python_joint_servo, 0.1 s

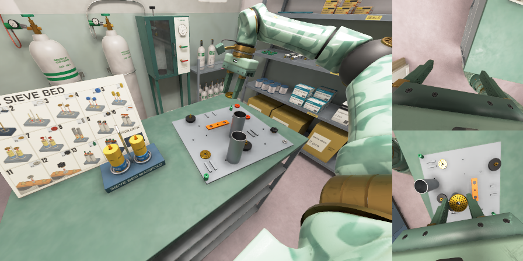R joints 136 65 -115 82 -106 119 -110, 499 -431 227, 1 20 -98, 100 -7 0, 42. L joints 156 74 -127 110 154 -127 78, 409 406 232, 0 0 -100, 0 -100 0, 110. Torso joints 275. Base. Head -34 40. Camera 162 -48 460, 63 -43 -65, -56 -83 0
right.servo_j([2.376, 1.141, -2.010, 1.427, -1.851, 2.070, -1.925])
right.gripper.move(0.042)
left.servo_j([2.719, 1.290, -2.218, 1.914, 2.685, -2.217, 1.361])
left.gripper.move(0.110)
torso.move(0.275)
base.move(0.000, 0.000, 0.000)
head.move(-0.598, 0.701)

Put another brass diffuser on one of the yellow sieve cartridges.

right.servo_j([2.338, 1.065, -1.939, 1.492, -1.795, 2.037, -1.785])
right.gripper.move(0.033)
head.move(-0.596, 0.701)
